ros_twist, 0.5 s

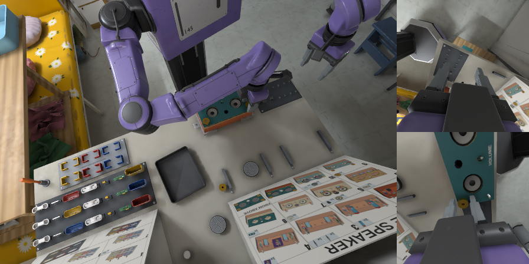R 424 -19 82, 0 0 -100, -96 27 0, 34. L 466 198 142, 0 0 -100, 100 5 0, 63. Base. Camera 643 -291 685, -36 11 -93, 54 83 -11

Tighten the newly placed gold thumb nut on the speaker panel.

right_twist: {linear: {x: 0.000, y: 0.000, z: 0.000}, angular: {x: 0.00, y: 0.00, z: -1.95}}
right_gripper: {position: 0.000}
left_twist: {linear: {x: 0.000, y: 0.000, z: 0.000}, angular: {x: 0.00, y: 0.00, z: 0.00}}
left_gripper: {position: 0.063}
cmd_vel: {linear: {x: 0.000, y: 0.000}, angular: {z: 0.000}}
